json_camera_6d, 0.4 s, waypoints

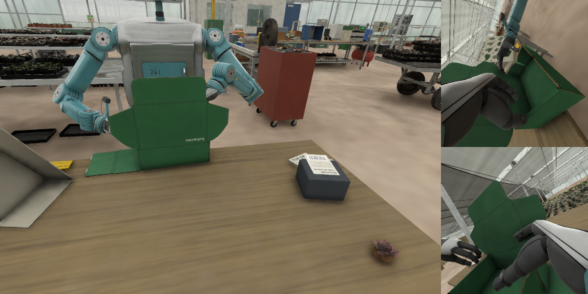R -273 -63 801, 95 12 29, 25 29 -93, 95, tips 15 -9 124, 21 101 126, 4 103 126. L -75 -79 846, 7 99 12, 89 -11 43, 36, tips 15 -21 124, 21 -72 125, 4 -72 125. Base. Camera 1287, 3 -87 -49
{"right": {"position": [-0.273, -0.063, 0.801], "rotation": [0.190, -0.951, -0.242, 0.250, 0.285, -0.925], "gripper": 0.095, "thumb": [0.015, -0.009, 0.124], "index": [0.021, 0.101, 0.126], "middle": [0.004, 0.103, 0.126]}, "left": {"position": [-0.075, -0.079, 0.846], "rotation": [-0.444, -0.074, 0.893, 0.894, -0.112, 0.435], "gripper": 0.036, "thumb": [0.015, -0.021, 0.124], "index": [0.021, -0.072, 0.125], "middle": [0.004, -0.072, 0.125]}, "base": [0.000, 0.000, 0.000]}

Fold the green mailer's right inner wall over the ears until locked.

{"right": {"position": [-0.308, -0.076, 0.802], "rotation": [0.174, -0.984, 0.042, 0.286, 0.010, -0.958], "gripper": 0.096, "thumb": [0.015, -0.012, 0.123], "index": [0.021, 0.106, 0.124], "middle": [0.004, 0.106, 0.125]}, "left": {"position": [-0.090, -0.080, 0.840], "rotation": [-0.654, -0.167, 0.738, 0.755, -0.194, 0.626], "gripper": 0.036, "thumb": [0.015, -0.021, 0.124], "index": [0.021, -0.071, 0.125], "middle": [0.004, -0.072, 0.125]}, "base": [0.000, 0.000, 0.000]}
